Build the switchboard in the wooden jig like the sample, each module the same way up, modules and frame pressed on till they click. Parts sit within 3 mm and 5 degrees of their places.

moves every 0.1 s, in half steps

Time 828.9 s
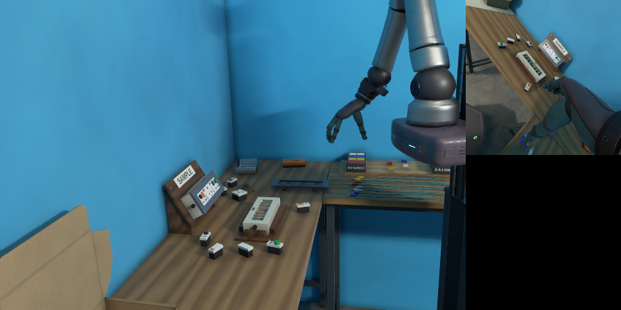C516 R595602633500600500400500492096t515488623i521606624m504606625r487607622l472604602e636471604

hold
B501501496
B502502486
B505504473
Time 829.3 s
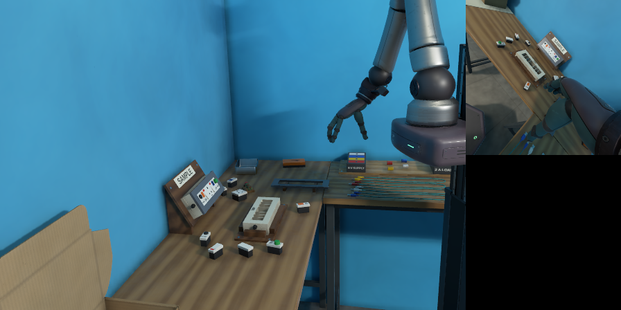C516 R597602634500600500400500495096t515488623i521606624m504606625r487607622l472604602e636471604

B508505460
B510507449
B511508440
B513509433
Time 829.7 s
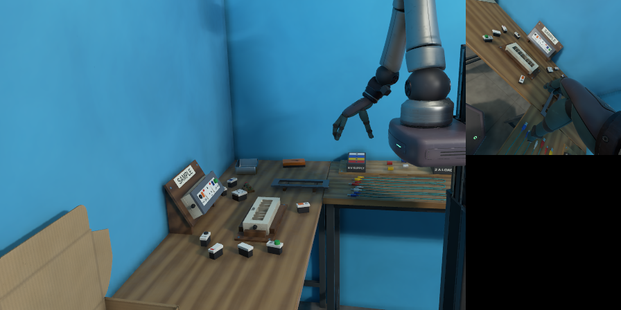C516 R603602639500600500401500511096t515488623i521606624m504606625r487607622l472604602e637471603

B514510428
B514510426
B514510427
B513509430
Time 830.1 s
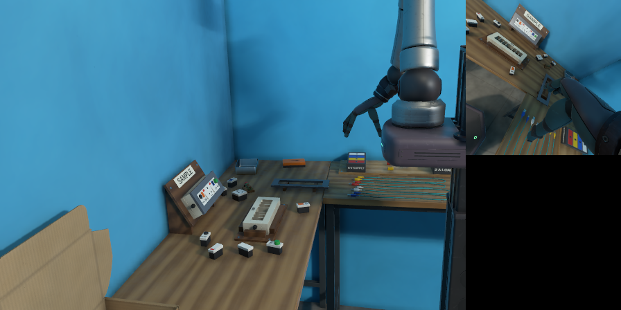C516 R613602644500600500406500533096t515488623i521606624m504606625r487607622l472604602e638471602

R500500500 B512509435
B511508443
B509506454
B506505466
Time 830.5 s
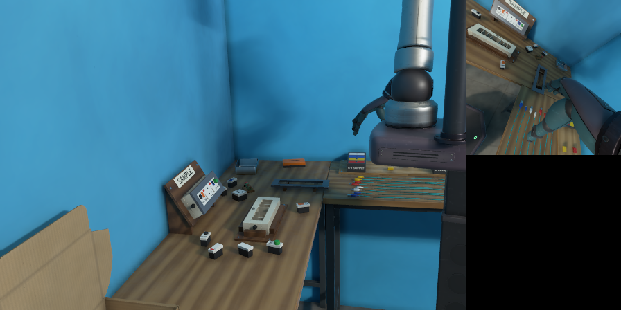C516 R621602647500600500412500548096t515488623i521606624m504606625r487607622l472604602e639471601

B504503478
hold
hold
hold
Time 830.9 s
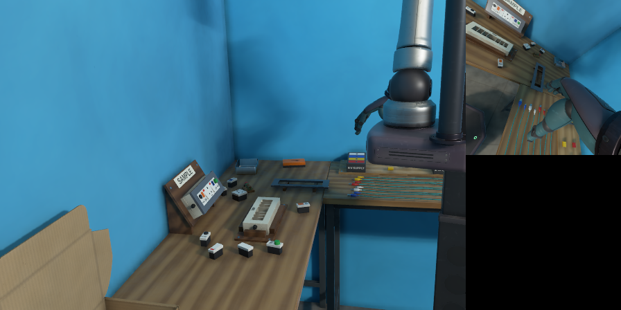C516 R622602647500600500414500550096t515488623i521606624m504606625r487607622l472604602e639471600

hold
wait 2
Ri499500500m500493500r500499500
Ri497500500m500467494r500480501l501492504
Ri495500500m501444473r501448487l503463506
